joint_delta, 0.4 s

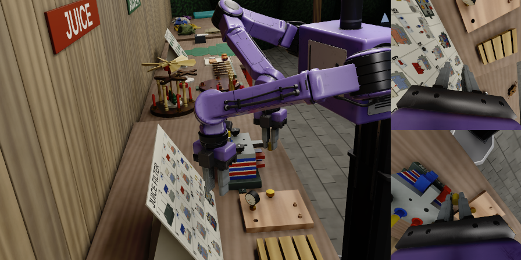R joints 117 17 59 127 -62 -67 79, 307 -20 981, 0 0 -100, -65 76 0, 17. L joints 111 39 59 84 82 89 -131, 577 231 1032, 1 0 -100, -61 79 0, 30. Torso joints 832. Base. Camera 817 1016 1548, -23 -89 -40, -96 28 -8

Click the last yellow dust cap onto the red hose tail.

R523623544423634361219483 L499499500498500500499500 B500500500
